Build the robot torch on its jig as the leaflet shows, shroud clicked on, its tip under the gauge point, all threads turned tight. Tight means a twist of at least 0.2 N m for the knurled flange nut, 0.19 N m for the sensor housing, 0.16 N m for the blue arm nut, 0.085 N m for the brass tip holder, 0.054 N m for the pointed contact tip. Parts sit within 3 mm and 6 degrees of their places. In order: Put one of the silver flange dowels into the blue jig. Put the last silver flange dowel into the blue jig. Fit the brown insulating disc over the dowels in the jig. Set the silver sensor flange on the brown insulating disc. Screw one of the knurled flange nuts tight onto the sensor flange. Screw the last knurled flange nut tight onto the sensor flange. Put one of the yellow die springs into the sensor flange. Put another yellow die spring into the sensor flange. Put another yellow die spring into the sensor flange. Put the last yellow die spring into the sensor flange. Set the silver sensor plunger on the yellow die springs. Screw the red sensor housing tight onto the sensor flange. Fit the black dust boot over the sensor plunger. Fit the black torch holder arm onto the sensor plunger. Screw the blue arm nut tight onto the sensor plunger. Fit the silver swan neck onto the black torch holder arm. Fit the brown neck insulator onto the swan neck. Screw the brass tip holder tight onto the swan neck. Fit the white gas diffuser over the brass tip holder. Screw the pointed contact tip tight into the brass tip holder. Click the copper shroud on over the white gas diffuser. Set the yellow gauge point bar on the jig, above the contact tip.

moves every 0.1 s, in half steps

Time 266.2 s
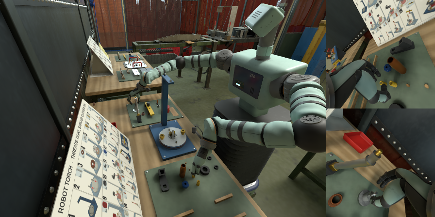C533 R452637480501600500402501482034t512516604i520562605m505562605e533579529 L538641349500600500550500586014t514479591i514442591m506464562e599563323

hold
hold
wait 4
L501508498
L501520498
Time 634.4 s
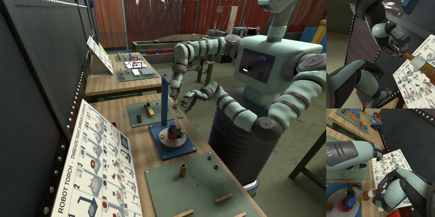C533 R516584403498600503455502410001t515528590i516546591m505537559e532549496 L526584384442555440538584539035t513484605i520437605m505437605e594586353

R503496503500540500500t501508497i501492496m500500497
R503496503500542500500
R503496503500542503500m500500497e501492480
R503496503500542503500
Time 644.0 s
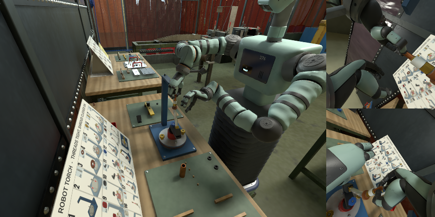C533 R515584404499600502427501432001t515529591i516549592m506536562e532548493 L526584384442555440538584539035t513484605i520437605m505437605e594586353

R503496503500504500500t501507495i501492494m500500498
R503496503500506500500t502514492i503488491m500500497
R502496501t502515491i503487491
R502496501500504500500t502516491i503486491m500500497
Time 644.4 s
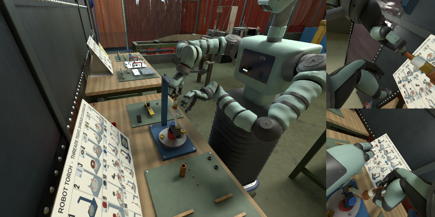C533 R515584404499600502424501434000t515529590i516547591m506536560e532547493 L526584384442555440538584539035t513484605i520437605m505437605e594586353

R503496503500506500500t501512494i502489494m500500497
R504496501500506500500t501508497i501493497
R503496500500516500500t501507497m500500497
R502496501499528502500
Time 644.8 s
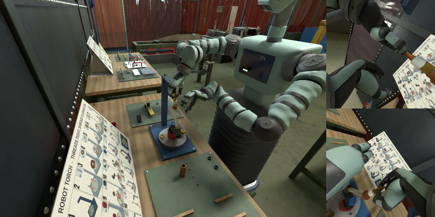C533 R516584404500600502421501438000t515529590i516547592m506536557e532546492 L526584384442555440538584539035t513484605i520437605m505437605e594586353

R502496504500532503500m500500497
R503496503502532501500
R504498501500532500500
R503496503500532500500m500501499
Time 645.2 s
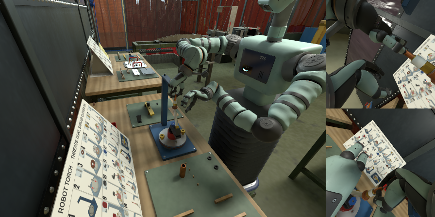C533 R516584404500600502407500462000t514529590i515547592m506536554e532543487 L526584384442555440538584539035t513484605i520437605m505437605e594586353

R503496503502532501500
R502496501500532503500
R502496501499532502500
R503498503500530500500
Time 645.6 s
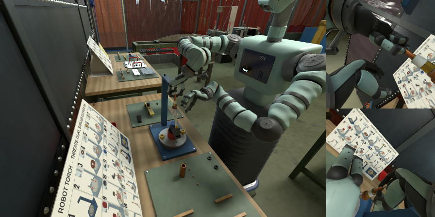C533 R516584405499600502401499486001t513529590i515547592m506537553e533539482 L526584384442555440538584539035t513484605i520437605m505437605e594586353

R503496503502520501500
hold
R504496501500500500500
hold
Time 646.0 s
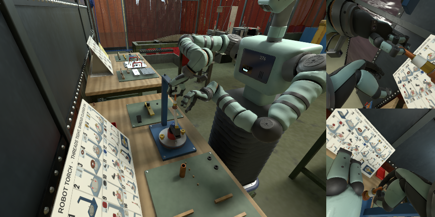C533 R516584405499600503400499495001t513529590i515547592m506537553e534537480 L526584384442555440538584539035t513484605i520437605m505437605e594586353

hold
R502498501
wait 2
R502498501500498500500t503506497i501495497
R503498500500494500500t501502499i500498499
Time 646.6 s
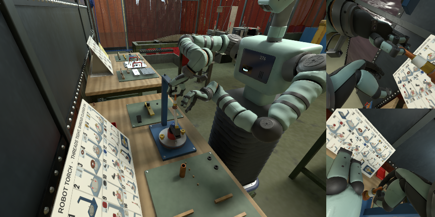C533 R516584405499600502400499494001t513529590i515547592m506537553e534537480 L526584384442555440538584539035t513484605i520437605m505437605e594586353

R501498498500492500500t500499500i500501500
R500498497500486500500t500499500
R501498498501464498500t500498500i500502500
R502498501501442498500t500497500i500503500
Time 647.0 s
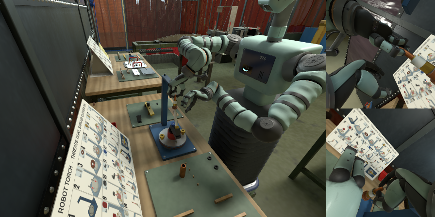C533 R516584404499600503402500478003t513527590i515548592m506537553e533540483 L526584384442555440538584539035t513484605i520437605m505437605e594586353

R502498504501432498500t500495501i499506500m500500501
R502498504498434499500t501497500m500499505
R500498503498460499500t501499500m500499506
Rt501501500m500499506
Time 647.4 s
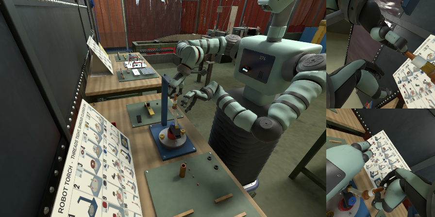C533 R515584404499600503421501439009t514524590i515554592m506536557e532546492 L526584384442555440538584539035t513484605i520437605m505437605e594586353

R503496500500498500500m500500505
hold
hold
R502498501
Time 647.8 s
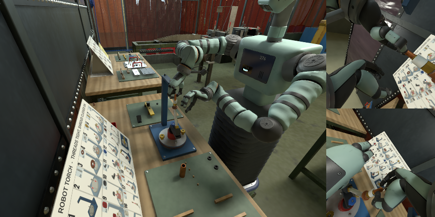C533 R515584404499600503421501438008t514525591i515554592m506536562e532546492 L526584384442555440538584539035t513484605i520437605m505437605e594586353

hold
hold
hold
R503496503500502500500t501504500i501495500
R503496503497504500500
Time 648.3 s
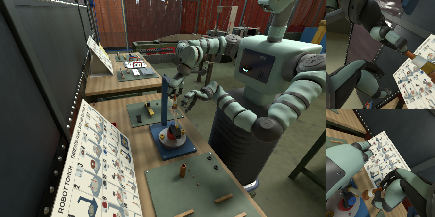C533 R515584404499600503421501439007t514525591i515553592m506536562e532546492 L526584384442555440538584539035t513484605i520437605m505437605e594586353

R503498503497504500500i501495500
R502498501500504500500t500502500i500495500
R502498501502506501500t500502500i500495500
Rt500498500i500499500
